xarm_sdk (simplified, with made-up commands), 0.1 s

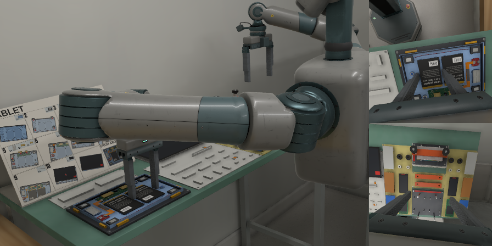R 512 -511 201, 0 0 -100, -25 -97 0, 128. L 526 238 17, 1 3 -100, 17 98 4, 75. Base. Camera -238 1055 548, 57 -77 -29, -82 -57 -8
right.set_servo_cartesian([512.3, -510.6, 201.2, -179.9, 0.0, -14.7])
right.set_gripper_position(850)
left.set_servo_cartesian([526.3, 238.4, 17.1, 178.0, 0.0, 169.9])
left.set_gripper_position(497)
base.move(0.0, 0.0, 0.0)

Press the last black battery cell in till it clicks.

right.set_servo_cartesian([512.2, -510.5, 201.3, -180.0, 0.0, -14.7])
left.set_servo_cartesian([525.9, 238.6, 24.7, 179.8, -0.1, 169.9])
left.set_gripper_position(232)
base.move(0.0, 0.1, 0.0)
